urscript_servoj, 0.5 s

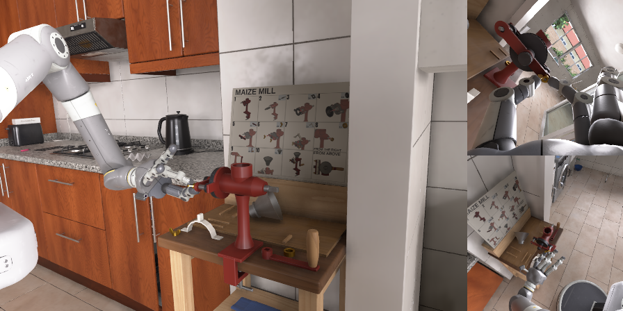R joints -44 55 -14 103 -96 111 160, 542 8 170, 14 -99 0, -65 -9 75, 13, tips 0 -20 176, 30 110 169, 0 16 178, -30 110 168. Torso joints 795. Base. Camera 9 -628 389, 73 66 -18, 66 -75 -4
servoj([-0.7682, 0.9617, -0.2467, 1.8042, -1.6777, 1.9301, 2.7951])
rq_move(234)
set_thumb([0.000, -0.020, 0.176])
set_index([0.030, 0.110, 0.169])
set_middle([0.000, 0.016, 0.178])
set_ring([-0.030, 0.110, 0.168])
set_torso([0.795])
set_base([0.000, 0.000, 0.0000])

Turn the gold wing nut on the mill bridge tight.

servoj([-0.7668, 0.9616, -0.2507, 1.8062, -1.6753, 1.9218, 2.7174])
rq_move(239)
set_thumb([0.000, -0.018, 0.175])
set_index([0.030, 0.115, 0.166])
set_middle([0.000, 0.015, 0.178])
set_ring([-0.030, 0.111, 0.168])
set_base([0.000, 0.000, -0.0005])
